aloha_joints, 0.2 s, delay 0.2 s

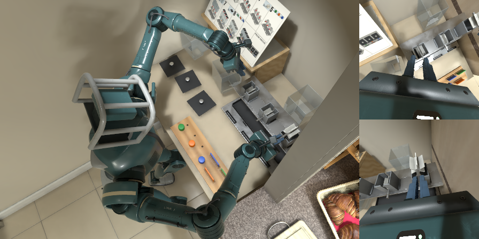R joints 112 19 -121 93 -138 31 85, 628 22 252, 75 44 -49, 50 -86 0, 6. L joints 138 63 -119 107 -82 73 31, 501 303 336, 49 -8 -87, -18 -98 -1, 20. Torso joints 361. Base. Camera 342 -406 1392, -9 42 -90, 99 -1 -11
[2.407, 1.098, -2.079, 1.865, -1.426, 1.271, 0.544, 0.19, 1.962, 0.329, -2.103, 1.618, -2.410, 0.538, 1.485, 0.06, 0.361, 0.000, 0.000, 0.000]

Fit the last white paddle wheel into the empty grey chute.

[2.406, 1.099, -2.079, 1.866, -1.426, 1.271, 0.544, 0.19, 1.881, 0.342, -2.075, 1.622, -2.510, 0.564, 1.512, 0.00, 0.361, 0.000, 0.000, 0.000]
